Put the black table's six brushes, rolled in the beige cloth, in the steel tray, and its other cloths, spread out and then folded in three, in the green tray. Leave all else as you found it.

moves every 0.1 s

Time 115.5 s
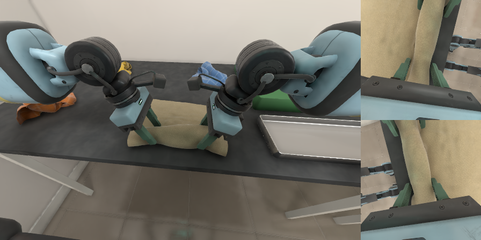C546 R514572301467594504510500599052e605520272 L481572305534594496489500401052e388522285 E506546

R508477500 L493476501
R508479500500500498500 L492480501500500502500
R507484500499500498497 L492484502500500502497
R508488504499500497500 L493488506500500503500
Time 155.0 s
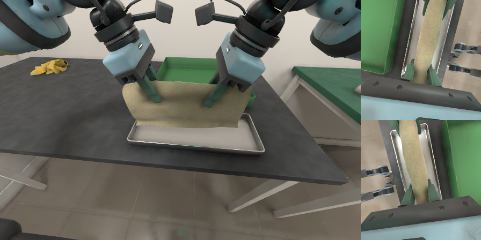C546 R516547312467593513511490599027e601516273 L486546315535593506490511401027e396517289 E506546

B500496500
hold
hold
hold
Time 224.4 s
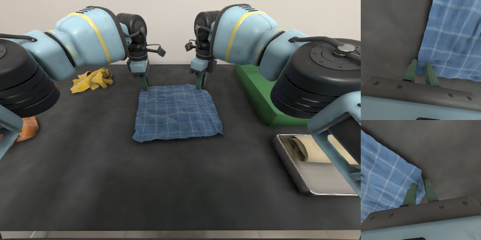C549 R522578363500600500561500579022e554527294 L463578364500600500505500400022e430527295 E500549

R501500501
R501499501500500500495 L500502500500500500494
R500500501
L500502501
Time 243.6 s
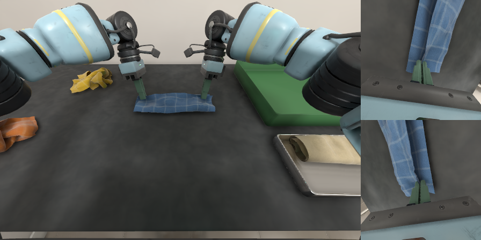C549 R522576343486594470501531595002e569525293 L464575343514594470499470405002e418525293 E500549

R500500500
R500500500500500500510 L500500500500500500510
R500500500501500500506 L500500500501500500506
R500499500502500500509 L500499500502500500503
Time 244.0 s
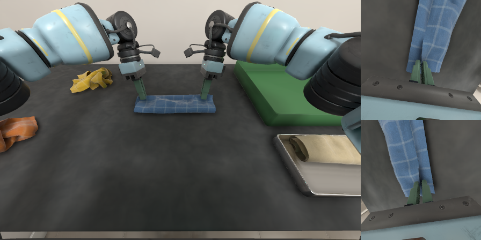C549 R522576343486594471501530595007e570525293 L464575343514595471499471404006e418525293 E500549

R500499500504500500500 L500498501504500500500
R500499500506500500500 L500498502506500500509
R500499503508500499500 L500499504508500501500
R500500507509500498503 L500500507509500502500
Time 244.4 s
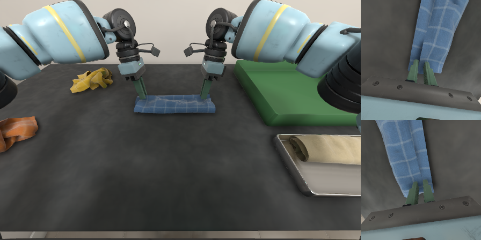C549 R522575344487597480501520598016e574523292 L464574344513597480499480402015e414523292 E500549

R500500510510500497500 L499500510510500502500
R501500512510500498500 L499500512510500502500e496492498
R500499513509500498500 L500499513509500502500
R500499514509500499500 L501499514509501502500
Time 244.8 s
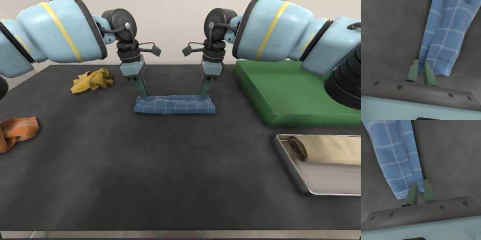C549 R522575349490599494502506600016e575521292 L464575350510599495499495400015e413521291 E500549

R500499513508500499500 L500499513508500501500
R501498511507501499503 L500497511507499501505
R500495505504505499500 L500495506504495501500
R501492501500510500505 L500492501500490500505
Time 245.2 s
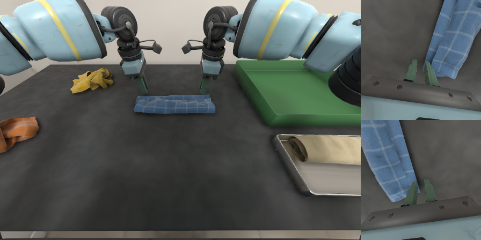C549 R522574353491600503507498600023e576519291 L464573354509600503505503400023e413520291 E500549

R501488500498513501500 L499488499498487499500
R501486500498514501503 L498486499498486499503
R501485499497514501500 L498485499497485499500
R502485499497515501504 L498486499497485499504
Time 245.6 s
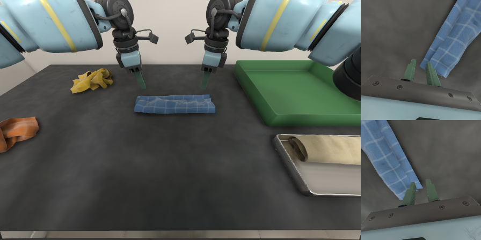C549 R523568353490600501528502596030e575517291 L464567353510600501526499404030e414517290 E500549

R502489499498515501500 L499489499497485499500
R501493499497515501500 L498492500497485499500
R501496499497515501500 L498496499498486499500
R501499498498515500500e502496498 L499500498498486499500
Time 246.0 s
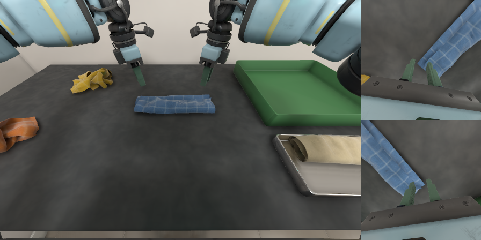C549 R523565352489599500550506587030e575515290 L463564353511599500547495412030e414515289 E500549

R502501497498515501500 L499501497498485499500
R502500496498516501503 L499500496497484499503e497495497
R502501495497516501500 L499500495497483498500
R501501494497517501500 L499501494497483498500
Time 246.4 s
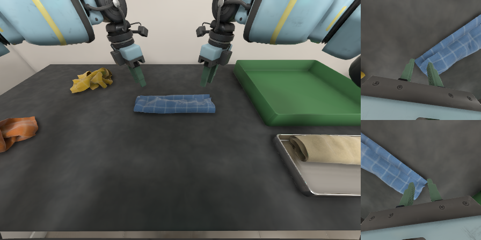C549 R524565350487599499569510572033e577514289 L463564351513599499567490427033e412514288 E500549

R501501493497517501500 L499502494497483499500
R501501493498517501500 L499502493497482499500
R502502492498517502500e510493496 L499501492498482499500
R502501492497518502503e510493495 L499501492498483498503
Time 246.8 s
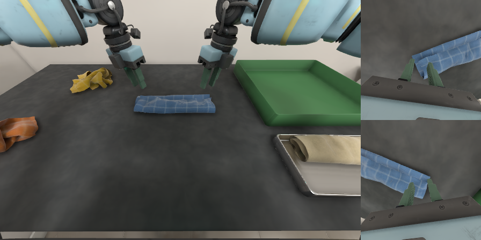C549 R525565347485599499585514550033e581512288 L462565348515599499584487448033e408513287 E500549

R502501492497517501500 L499501492497484498500
R501502492497516501500 L499502492497484499500
R501502492497516501500 L499502492498484499500
R501501492498515501500 L499501492498485499500
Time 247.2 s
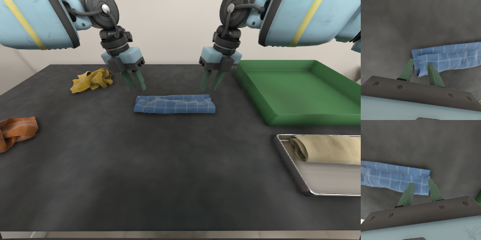C549 R525566343483599499595517527036e585510286 L462565344517599500594483471036e404512285 E500549

R501501492498514501500 L499501492497486499500
R501502493498513501503 L499501493498487499500
R501502494498511501500 L500501494498489499500
R501501494499509500500 L499501494498491499503
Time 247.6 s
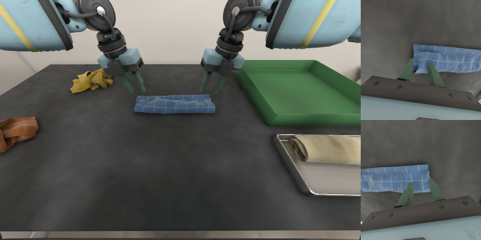C549 R526567340481598500598519508039e589509284 L461566341519598499598481490036e401511283 E500549

R501501495499508500500 L499501495499492499500
R500501496499507501500 L499501496499493500500
R500500497499505501500 L500501497499495500500
hold
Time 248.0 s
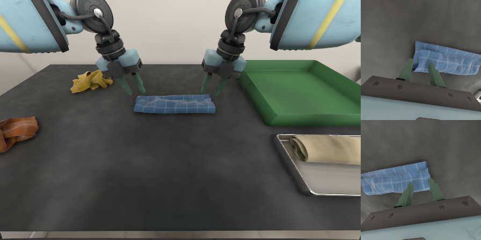C549 R526567339481598500598519499039e590508283 L461566339519598500598481499039e399510282 E500549

R500500499500501500500 L500500499500499500500
hold
hold
hold
R501503500500500499503 L500503500500500500503
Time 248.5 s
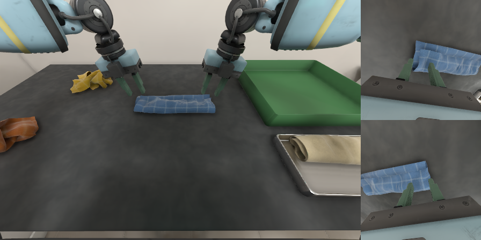C549 R526567339481598500598519498039e591508283 L461566339519598500598481499039e399510282 E500549

R502506500 L500506500500500501500e502498500
R502510500500500498500 L500510499
R503513500500500498500 L501512499500500502500
R502514499500500498500 L500514499500500502500
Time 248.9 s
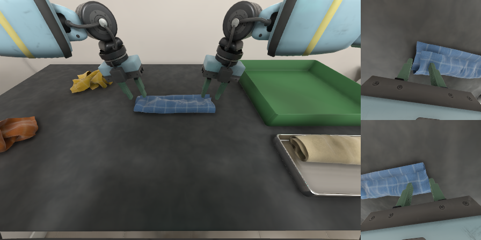C549 R527572338483599500599517498042e590509284 L461571339517599500599483499042e400510282 E500549

R502513499 L501513499
R501511500 L501511500
R500509500 L500509500
R500508500 L500508500
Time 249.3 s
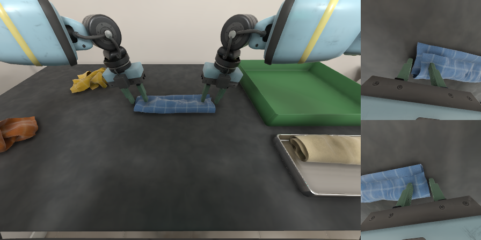C549 R527576338484599500599516498042e591511284 L461575339516599500599484499042e400512283 E500549

R500508500 L500508500
R500506500 L500507500
R500504500 L500504500
R500502500 L500502500
hold
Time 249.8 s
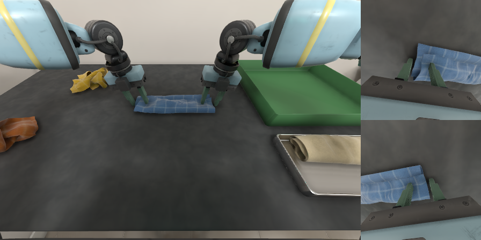C549 R527578338484599501599516498042e591512285 L461577339516599500599484499042e400513283 E500549

R500501500499500500503
R500501500499500500503
hold
L500502500500500500503
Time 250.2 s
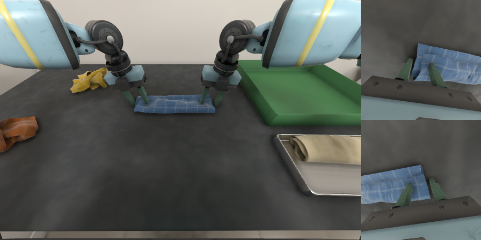C549 R527578338484599500599516498045e591513285 L461577339516599500599484499042e400513283 E500549

hold
hold
R501502500500500500494 L499502500500500500494
hold
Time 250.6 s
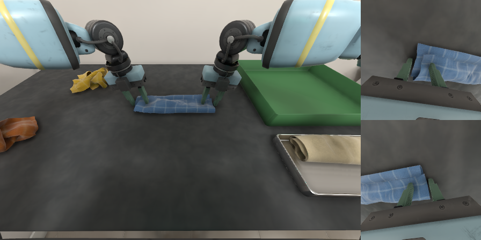C549 R527578338484599500599516498038e591513285 L461578339516599500599484499038e400513283 E500549

hold
R500501500500500500495 L500502500500500500495
hold
hold
hold
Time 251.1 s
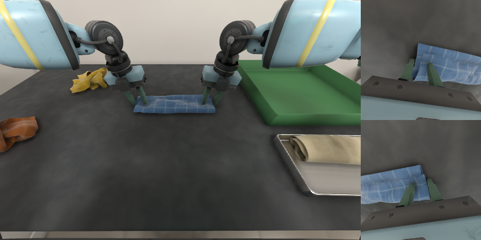C549 R527579338484599500599516499033e591512285 L461578339516599500599484500033e400513283 E500549

R500501501500500500495 L500502500500500500495
hold
hold
R500501500
R500501500500500500495 L500501500499500500495
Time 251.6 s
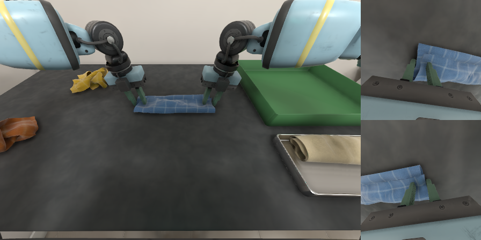C549 R527579338484599500599516499028e591513285 L461578339516599501599484500028e400513283 E500549

hold
L500501500
hold
R500501501500500500495 L500501500500500500495
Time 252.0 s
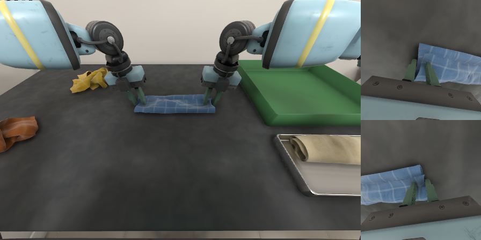C549 R527579338484599500599516499019e591513285 L461578339516599500599484500018e400514283 E500549

hold
R500501500
hold
R500501500500500500495 L500501500500500500495
hold
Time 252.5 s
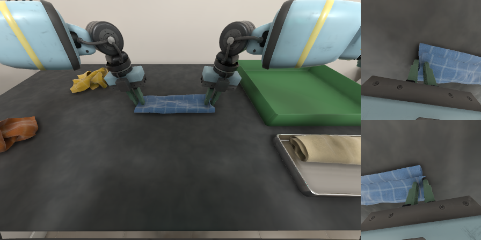C549 R527579338484599500599516499014e591513285 L461578339516599500599484500014e400514283 E500549

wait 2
R500501500500500500493 L500501500500500500493
R500501500500500500493 L500501500500500500493
L499501501
L499501501500500500500
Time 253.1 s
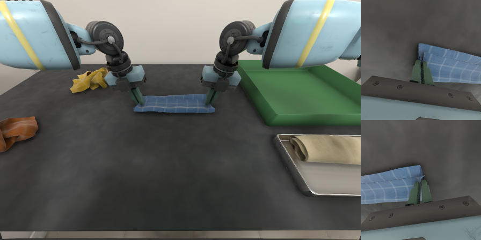C549 R527579338484599500599516499006e591513285 L462578339516599500599484499004e400514283 E500549

R501501500
L499501500500500500495
hold
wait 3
L499501501500500501500
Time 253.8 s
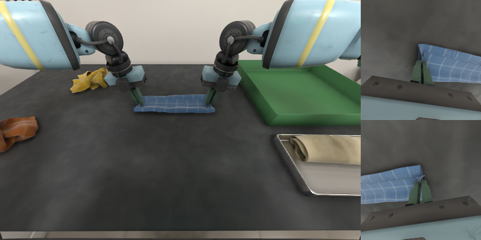C549 R527579338484599500599516499006e591513285 L462578339517599500599483499003e400514283 E500549

hold
hold
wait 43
R501499501 L498499500
R501496501500500500500e499496499 L498496500500500500500
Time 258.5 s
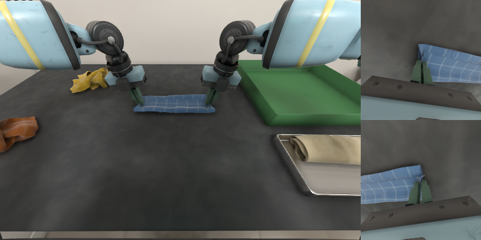C549 R527578338484599500599516499006e591512285 L462578339516599500599484499003e400514283 E500549

R501492500500500501500e500494498 L499492500500500499500
R501489500500500501495 L499489500
R502487500500500501500 L498487500500499499500
R502485500500500502500 L498485501500499498500
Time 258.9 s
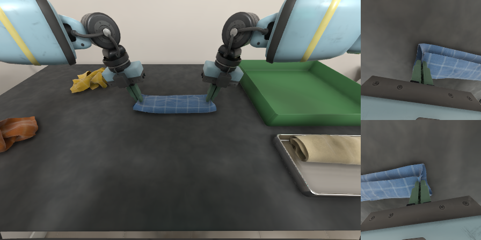C549 R527574338482598500598518499002e591510284 L462573338518598500598482499003e399512282 E500549

R501486500 L498485501500500498500
R501487500500500501500 L498487500500500499500
R501490500 L497490500
R502493500 L498493501500499499500
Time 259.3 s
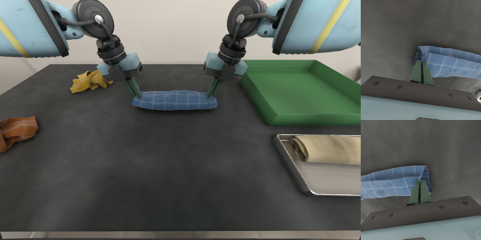C549 R527569338479598500598521499002e592509283 L462568338521598500598479499003e398511282 E500549

R502497500500500500500
L498499501
hold
hold
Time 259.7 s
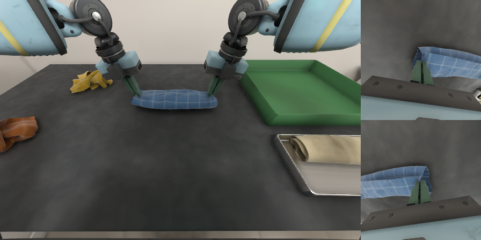C549 R527568338479598500598521499002e592509283 L462567338522598500598478499003e398511281 E500549

R503495501 L500495502502500501500
R505489503502500499500 L502489503503500501500
R508481505504500499500 L504481505504500501500
R510475506505501498500e506495495 L506475507505500502500e506493500
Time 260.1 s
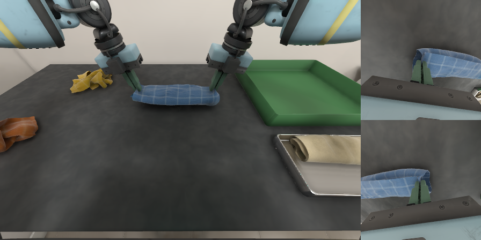C549 R529562340479598504598521500002e593507282 L463562340521598504598479498003e399509281 E500549

R511471507506501498500e506497496 L507470508506499502500e507494501
R512469508506500498500e506498496 L508469509507499502500e508496502
R512469508506500498500e505498497 L508469508507499502500e509493501
R511472507506500498500e504500498 L507472507506499502500e509494502
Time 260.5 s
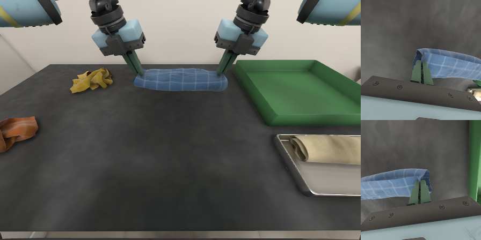C549 R533549343482597513598518501002e595506280 L468549343519597514598481497003e403507282 E500549

R509479506505500498500e503500498 L505478506504500501500e507497502
R506487504503501499500 L502487505503500501500e505499502
R504493502 L500493503e502500501
hold
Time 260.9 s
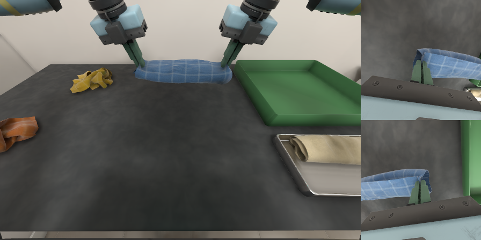C549 R534545344482597517598518501002e596506280 L469544344518597517598482496003e405506283 E500549

hold
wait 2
B500498500
B500495500
B501491500
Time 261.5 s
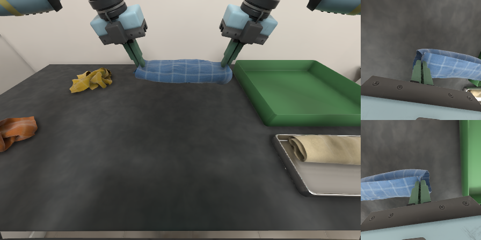C549 R535544344482597517598518501002e596506280 L469544344518597517598482496003e405506283 E500549

B501488500
B501486500
B501484500
B501481500
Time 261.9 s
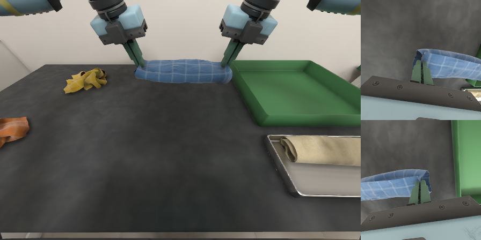C549 R535544344482597517598518501002e595506280 L469544344518597517598482496003e404506283 E500549

B501479501
B501476501
B502474500
B502472500
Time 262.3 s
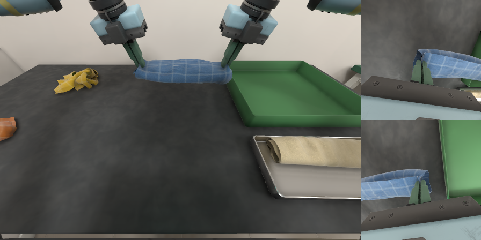C549 R535544344482597517598518501002e595506280 L469544344518597517598482496003e404506283 E500549

B502470500
B502468500
B502466501
B502465501
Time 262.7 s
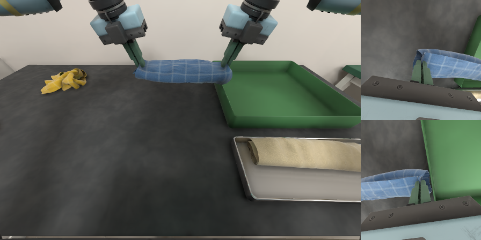C549 R535545344482597517598518501002e594506279 L469544344518597517598482496003e403506283 E500549

B502464500
B502463500
B502462501
B503462501
